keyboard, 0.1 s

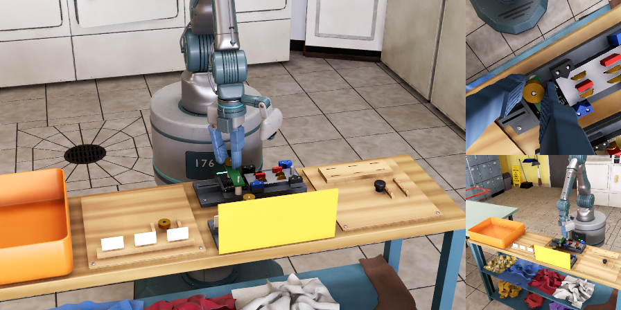R 5 859 1515, 5 100 -3, 85 -6 -52, 25. Base. Camera 1725, 0 48 87, 100 0 0

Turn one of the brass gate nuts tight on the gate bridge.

> a2 r1 s2 e12 x25
